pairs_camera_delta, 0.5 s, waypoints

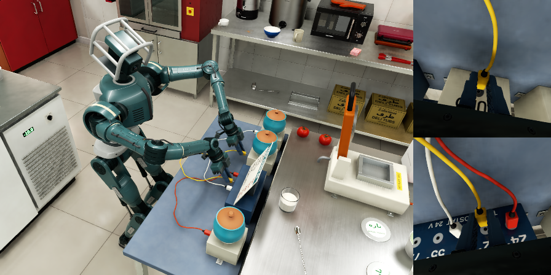R 104 198 1533, 42 81 42, 39 -58 72, 16. L 186 74 1685, 42 80 42, 39 -58 71, 16. Base. Camera 1183, 4 -76 -64

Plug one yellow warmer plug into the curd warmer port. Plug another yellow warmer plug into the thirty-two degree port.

R: position x=+18 y=+5 z=-10 rotation rx=+0.1 ry=+0.3 rz=-0.3 grip=-16 | L: position x=+20 y=+3 z=-6 rotation rx=+0.1 ry=+0.3 rz=-0.3 grip=-16 | base forward=+0 left=+0 turn_left=+0.0
